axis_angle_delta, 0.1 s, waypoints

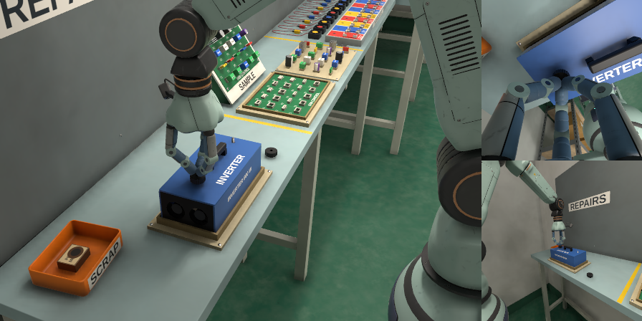R 406 44 116, 0 0 -100, -85 -53 0, 1, tips 0 -9 145, 7 4 145, -7 4 145. Base. Camera 48 700 613, 33 -77 -54, -92 -39 0

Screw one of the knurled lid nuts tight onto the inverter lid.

position: 0.0 0.0 -0.1; rotation: 0.01 0.00 1.00 52.5; gripper: 0.4; thumb: 0.0 -0.1 0.2; index: 0.1 0.2 0.1; middle: -0.2 0.2 0.1
base: 0.0 0.0 0.0
